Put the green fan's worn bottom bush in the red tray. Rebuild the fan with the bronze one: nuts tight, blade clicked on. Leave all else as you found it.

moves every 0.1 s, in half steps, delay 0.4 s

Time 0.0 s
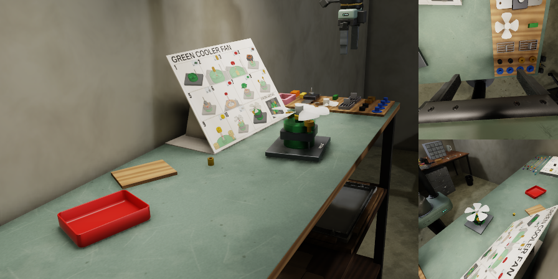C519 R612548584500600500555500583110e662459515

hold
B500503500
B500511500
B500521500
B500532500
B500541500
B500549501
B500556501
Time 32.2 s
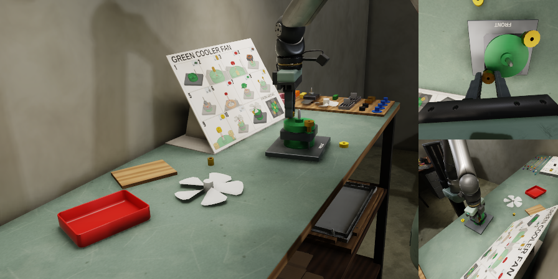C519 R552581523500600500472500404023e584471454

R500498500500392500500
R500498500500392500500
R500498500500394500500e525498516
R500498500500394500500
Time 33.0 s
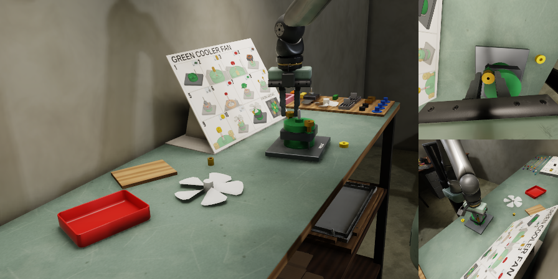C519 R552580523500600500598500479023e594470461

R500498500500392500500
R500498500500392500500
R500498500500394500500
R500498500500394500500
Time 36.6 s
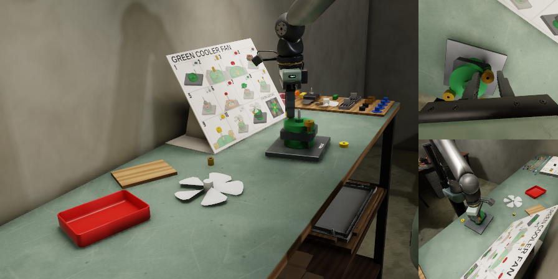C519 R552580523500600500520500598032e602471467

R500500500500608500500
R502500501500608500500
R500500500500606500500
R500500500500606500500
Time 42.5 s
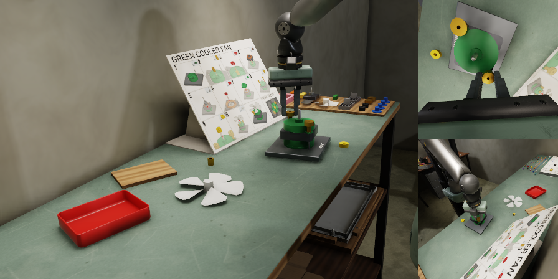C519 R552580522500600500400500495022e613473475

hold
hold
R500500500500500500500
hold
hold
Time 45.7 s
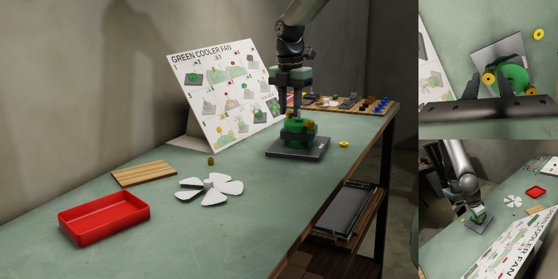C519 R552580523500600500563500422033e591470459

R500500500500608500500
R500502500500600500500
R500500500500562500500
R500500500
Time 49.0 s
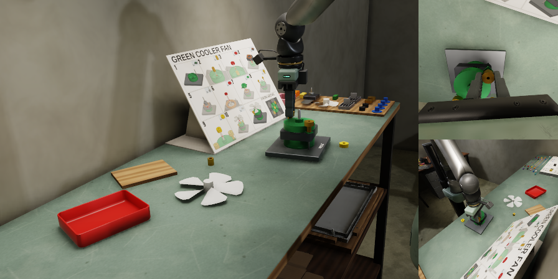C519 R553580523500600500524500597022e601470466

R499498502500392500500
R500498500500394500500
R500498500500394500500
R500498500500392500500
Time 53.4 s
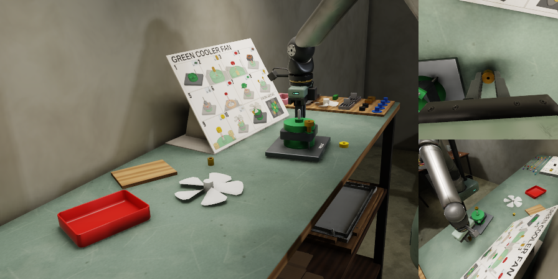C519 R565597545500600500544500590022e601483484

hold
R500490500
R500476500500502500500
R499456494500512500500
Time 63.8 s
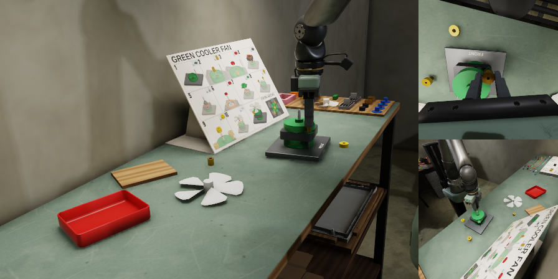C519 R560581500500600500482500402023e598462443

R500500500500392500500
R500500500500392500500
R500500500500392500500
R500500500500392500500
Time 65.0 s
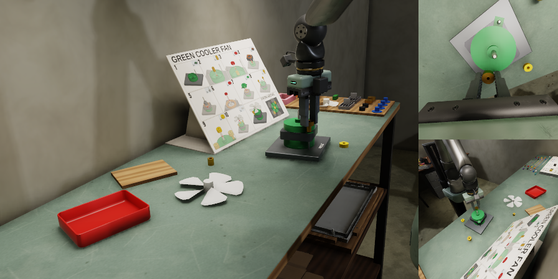C519 R560581500500600500576500565023e604462448

R500500500500394500500
R500500500500392500500
R500500500500392500500
R500500500500392500500
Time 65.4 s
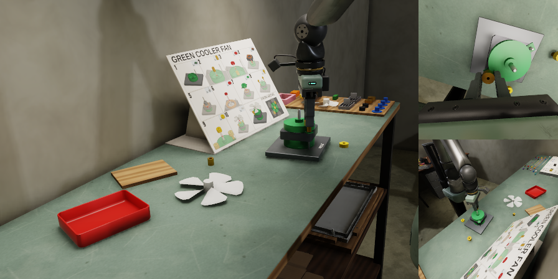C519 R560580500500600500503500600023e607462450

R500500500500394500500
R500500500500394500500
R500500500500392500500
R500500500500392500500
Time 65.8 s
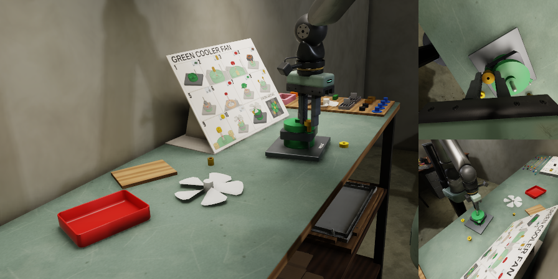C519 R560580500500600500429500571023e610462452

R500500500500400500500
R500500500500438500500
R500500500500478500500
hold
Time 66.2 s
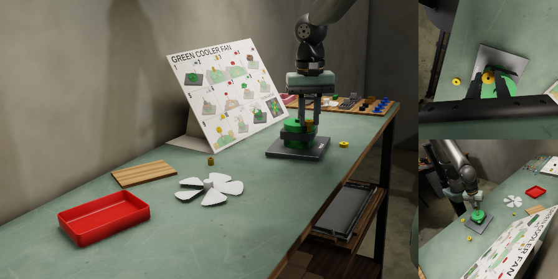C519 R560580500500600500400500496023e612463455

hold
R500500500500546500510
R500500500500592500509
R500500500500608500500
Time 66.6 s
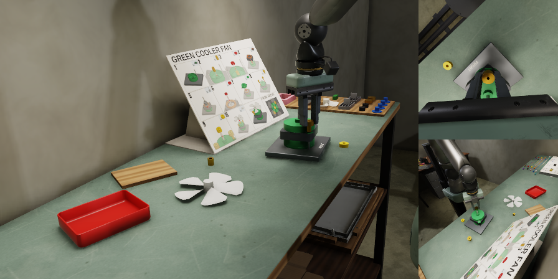C519 R560580500500600500409500459023e614463456

R500500500500608500500
R500500500500606500500
R500500500500608500500
R500500500498608499500
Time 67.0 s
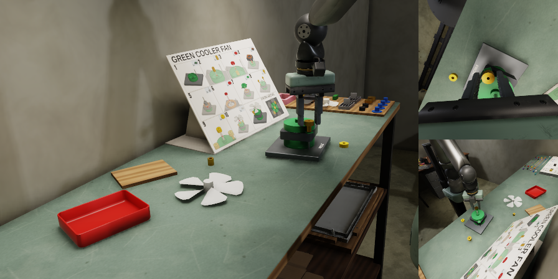C519 R560580500500600500400500502032e613463455

R500500500498606499500
R500500500500606500500
R500500500500608500500
R500500500500608500500
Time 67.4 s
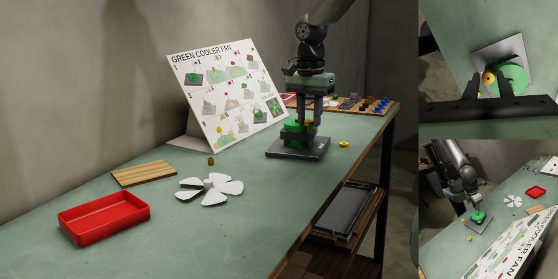C519 R560580500500600500434500575032e610462452

R500500500500608500500
R500500500500606500500
R500500500500606500500e497500498
R500500500500608500500
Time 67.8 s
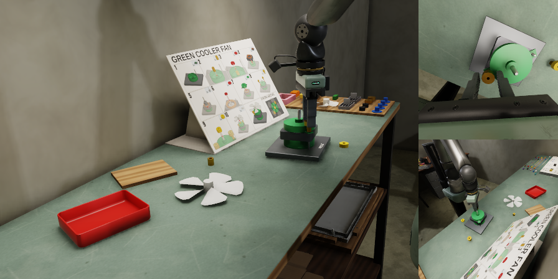C519 R560581500500600500510500599032e607462450

R500500500500608500500
R498500499500606500500
R500500500500606500500
R502500501500608500500
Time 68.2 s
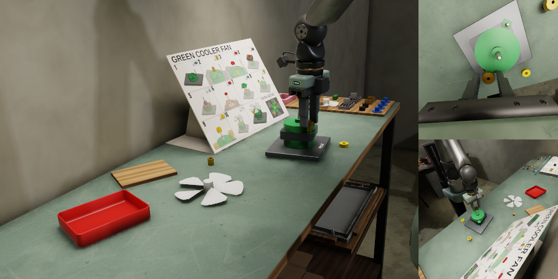C519 R560581500500600500580500561032e605462449

R500500500500608500500
R500500500500608500500
R500500500500606500500
R500500500500608500500
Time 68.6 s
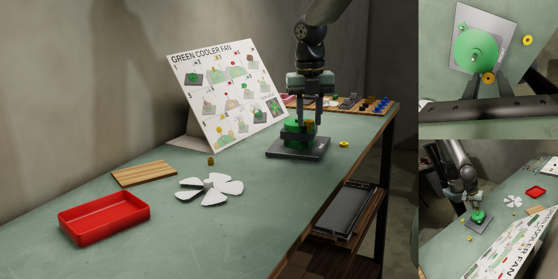C519 R560581500500600500599500483032e603462447

R500500500500608500500
R500500500500606500500
R500500500500606500500
R500500500500608500500
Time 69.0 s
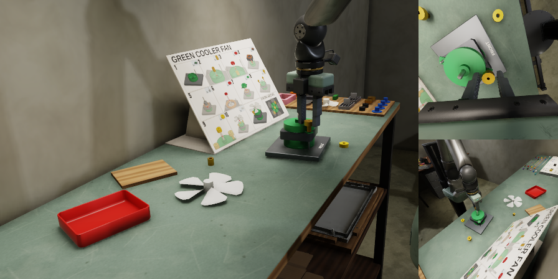C519 R560581500500600500554500416032e601462446

R500500500500600500500
R500500500500562500500
hold
hold
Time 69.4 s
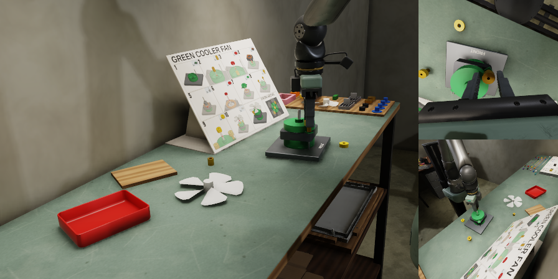C519 R560580500500600500475500403032e599462444

hold
R500500500500500500467
hold
hold
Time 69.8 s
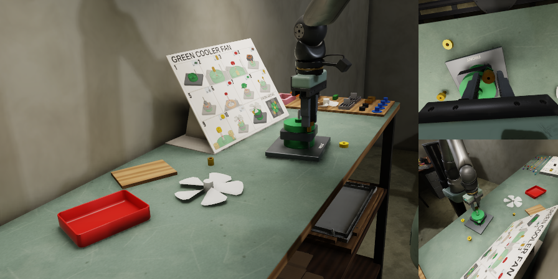C519 R560580500500600500441500419032e597462443

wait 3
R500500500
hold
R500500500500476500500
R500500500502432501500
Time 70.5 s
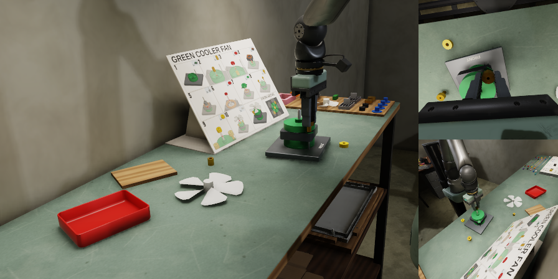C519 R560580500500600499441500419023e597462443

R500500500502402501500
R500500500500394500500
R500500500500392500500
R500500500500392500500
R500500500500392500500
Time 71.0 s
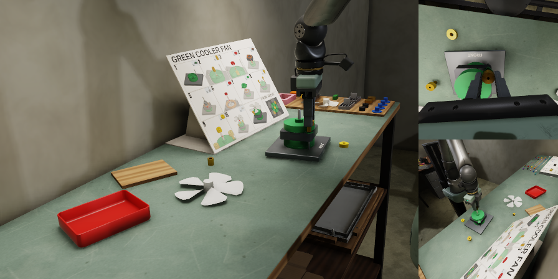C519 R560580500500600500472500404023e598462443

R500500500500392500500
R500500500500394500500
R500500500500394500500
R500500500500392500500e516500512
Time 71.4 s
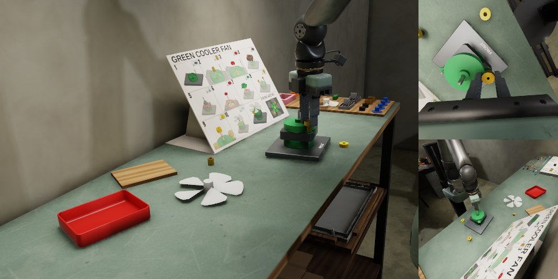C519 R560580500500600500551500414023e600462445

R500500500500392500500
R500500500500394500500
R500500500500392500500
R500500500500392500500
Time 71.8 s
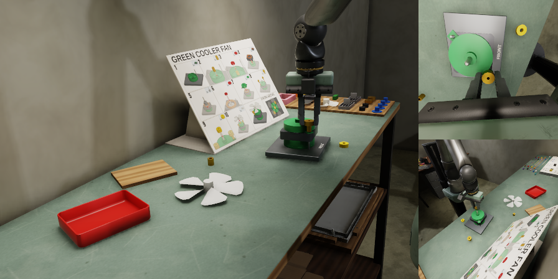C519 R560580500500600500598500479023e602462446

R500500500500392500500
R500500500500394500500
R500500500500394500500
R500500500500392500500
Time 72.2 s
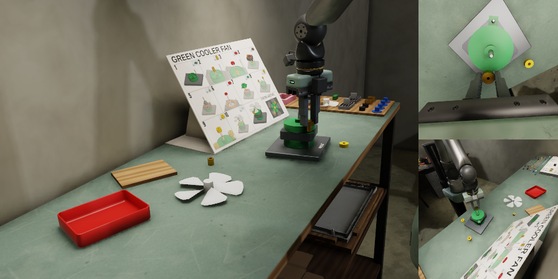C519 R560580500500600500582500558023e605462448

R500500500500392500500
R500500500500394500500
R500500500500394500500
R500500500500392500500
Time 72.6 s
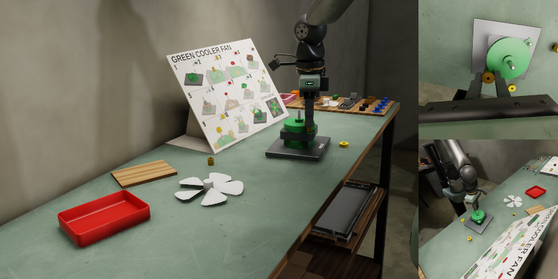C519 R560580500500600500514500599023e607462450

R500500500500392500500
R500500500500392500500
R500500500500392500500
R500500500500392500500
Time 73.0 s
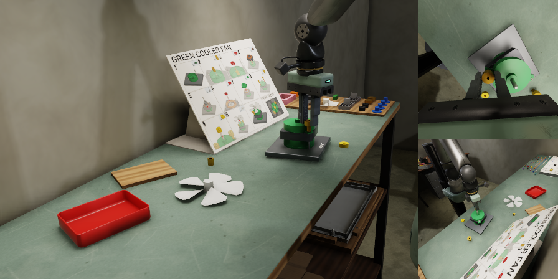C519 R560580500500600500437500578023e609462452

R500500500500394500500e518504519
R500500500500418500500
R500500500500460500500
hold
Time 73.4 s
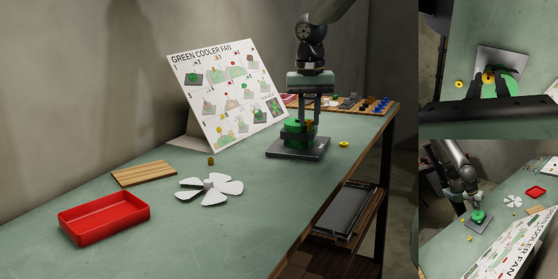C519 R560580500500600500400500506023e612463454

hold
R500500500500546500510
R500500500500592500509
R500500500500608500500
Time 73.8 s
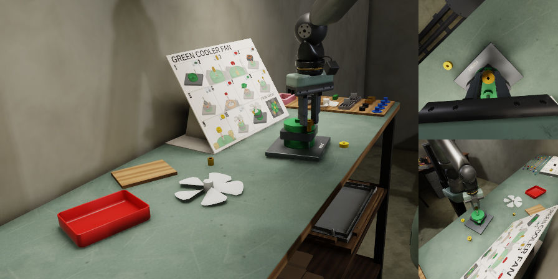C519 R560580500500600500409500459023e614463457

R500500500500608500500
R500500500500606500500
R500500500500606500500
R500500500498608499500
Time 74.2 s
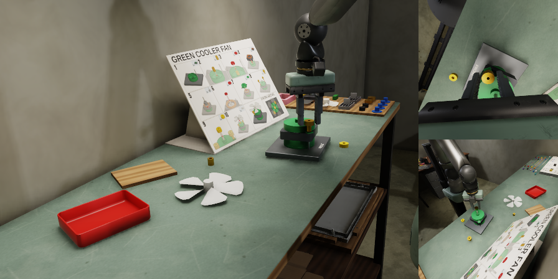C519 R560580500500600500400500503032e613463455

R500500500498608499500
R500500500500608500500
R500500500500606500500
R500500500500606500500
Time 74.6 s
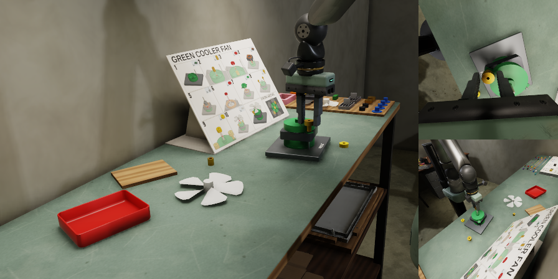C519 R560580500500600500434500575032e610462453

R500500500500608500500
R501500498500608500500
R500500500500606500500
R500500500500606500500
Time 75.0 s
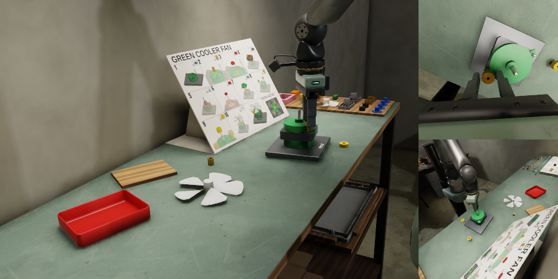C519 R560580500500600500510500600032e607462451

R500500500500608500500
R500500500500608500500
R500500500500606500500
R500500500500606500500
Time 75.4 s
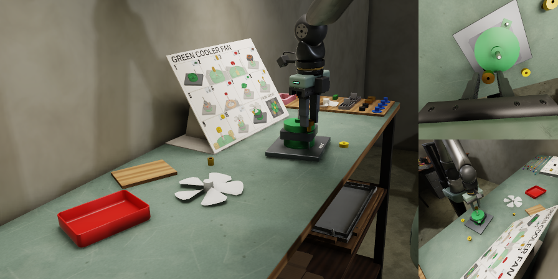C519 R560580500500600500580500561032e605462449

R500500500500608500500
R500500500500608500500
R500500500500608500500
R500500500500606500500e497502498
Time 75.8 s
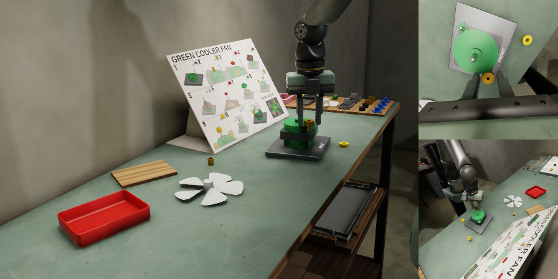C519 R560580500500600500598500483032e603462447

R500500500500606500500
R500498500500608500500
R498500499500608500500
R500500500500606500500
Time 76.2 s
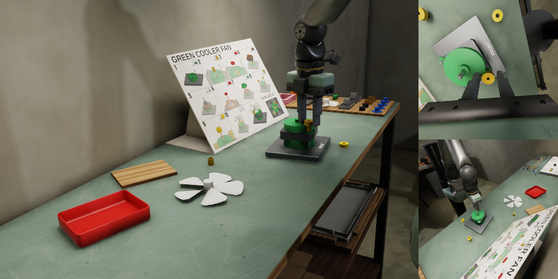C519 R560580500500600500554500416032e601462445

R500500500500600500500
R500500500500562500500
hold
hold
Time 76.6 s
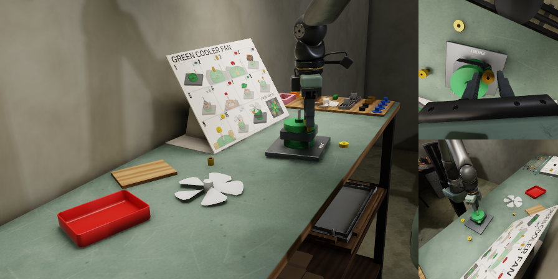C519 R560580500500600500475500403032e599462444

hold
R500500500500500500467
hold
hold
